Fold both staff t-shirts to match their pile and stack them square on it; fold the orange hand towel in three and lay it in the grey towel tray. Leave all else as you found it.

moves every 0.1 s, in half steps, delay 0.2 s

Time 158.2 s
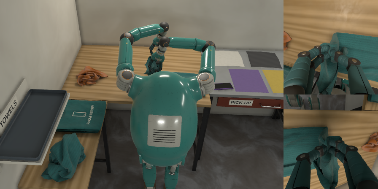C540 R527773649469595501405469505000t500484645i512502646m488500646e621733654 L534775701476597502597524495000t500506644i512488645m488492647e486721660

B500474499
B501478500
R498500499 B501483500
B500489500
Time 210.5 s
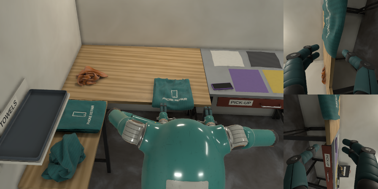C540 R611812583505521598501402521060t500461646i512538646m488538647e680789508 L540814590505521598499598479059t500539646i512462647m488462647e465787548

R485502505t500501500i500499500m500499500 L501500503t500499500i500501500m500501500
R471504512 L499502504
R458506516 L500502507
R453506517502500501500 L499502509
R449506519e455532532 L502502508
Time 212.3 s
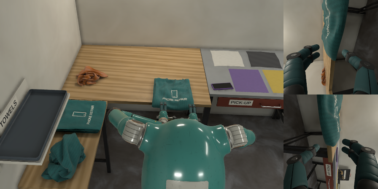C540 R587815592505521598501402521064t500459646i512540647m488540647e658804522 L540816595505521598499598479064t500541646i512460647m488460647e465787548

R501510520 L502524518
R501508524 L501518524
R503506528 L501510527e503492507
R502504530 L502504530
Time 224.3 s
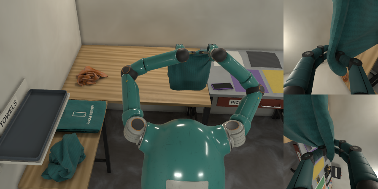C540 R607713609504544589503410544004t500490647i512511647m488510647e659737545 L560715611504544590498590456002t500512646i512492648m488492648e488718558

B503497509
B505494516
B507491523
B509489530
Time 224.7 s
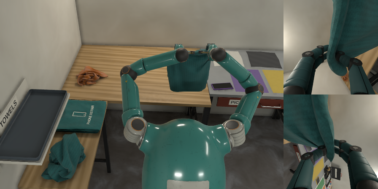C540 R603712612501544590501410544004t500490647i512511647m488510647e658737548 L556715612501544590499590456002t500512646i512492648m488492648e487718558

B510487536
R500500500 B512484542
B514482548
B516481554
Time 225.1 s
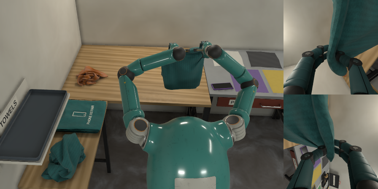C540 R592712621491544589496410544004t500490647i512511647m488510647e654737563 L545715616491544589504590456002t500512646i512492648m488492648e483718554

B518479559
B520477564
B521475569
B522474573
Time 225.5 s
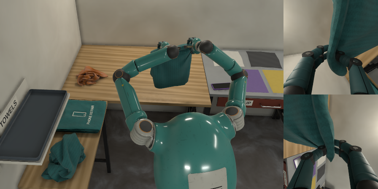C540 R574712631477544587489410543003t500490647i512511647m488510647e643737586 L529715619477544587511590458002t500512646i512492648m488492648e476718548

B523473576
B524472579
B525472581
B526471583
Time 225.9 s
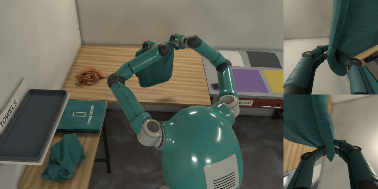C540 R543713642456545578479410539003t500490647i512511647m488510647e624737613 L502715619456544578521590462002t500512646i512492648m488492648e470718538

B526470584
R500500500502500501500 B526470585
R500500500 B526470585
B527470584
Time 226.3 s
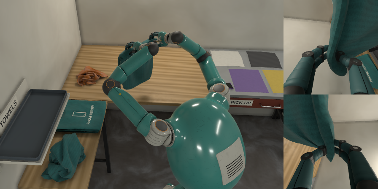C540 R514713645440544567471410533003t500490647i512511647m488510647e596737636 L480715613440544567529590467002t500512646i512492648m488492648e466718525

B526471584
B526471583
B525472580
B524473577
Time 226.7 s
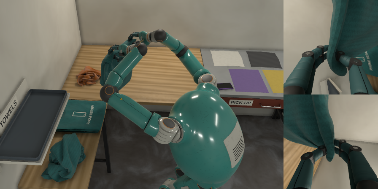C540 R482713640425544550464410525003t500490647i512511647m488510647e563737652 L456715601425544549537590476002t500512646i512492648m488492647e465718512

B522474574
B521475571
B520476566
B519478561
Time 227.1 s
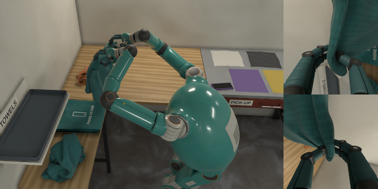C540 R454713629416544531459410516003t500490647i512510647m488510647e531737659 L438715585416544531541590485002t500512646i512492648m488493647e467718501

B517480557
B515482552
B513483546
B511485539
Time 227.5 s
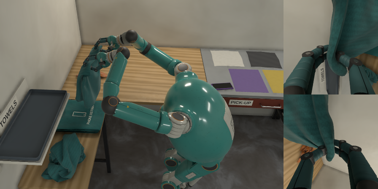C540 R434713615411544515457410508003t500490647i512510647m488510647e506737659 L426715569411544515543590493002t500512646i512492648m488493647e470718492

B510488532
B508491526
B506493520
B503495513
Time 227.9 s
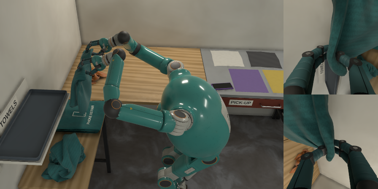C540 R425713608410544507456410504003t500490647i512510647m488510647e491737658 L422715561410544507544590496002t500512646i512492648m488493647e472718488

hold
hold
hold
hold
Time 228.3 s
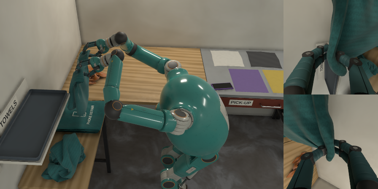C540 R424712606410544505456410503003t500490647i512510647m488510647e488737657 L421715559410544505544590497002t500512646i512492648m488493647e473718487

hold
hold
hold
hold
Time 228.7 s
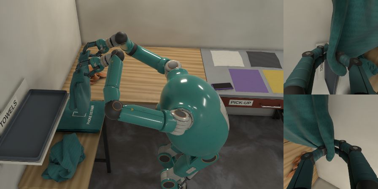C540 R424713606410544505456410503003t500490647i512510647m488510647e488737657 L421715559410544505544590497002t500512646i512492648m488493647e473718487

hold
hold
hold
hold
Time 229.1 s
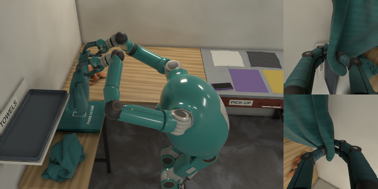C540 R424713606410544505456410503003t500490647i512510647m488510647e488737657 L421715559410544505544590497002t500512646i512492648m488493647e473718487

hold
hold
hold
hold
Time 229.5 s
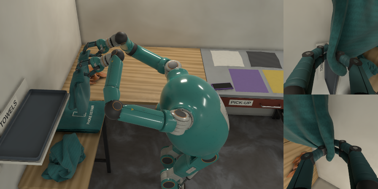C540 R424713606410544505456410503003t500490647i512510647m488510647e488737657 L421715559410544505544590497002t500512646i512492648m488493647e473718487

hold
hold
hold
hold
hold
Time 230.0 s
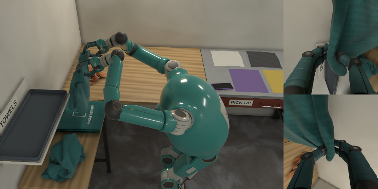C540 R424713606410544505456410503003t500490647i512510647m488510647e488737657 L421715559410544505544590497002t500512646i512492648m488493647e473718487

R489502502 L489502502
R475504505 L475502505
R465506506 L465504506
R463506505 L463504505
R462508506 L461506505
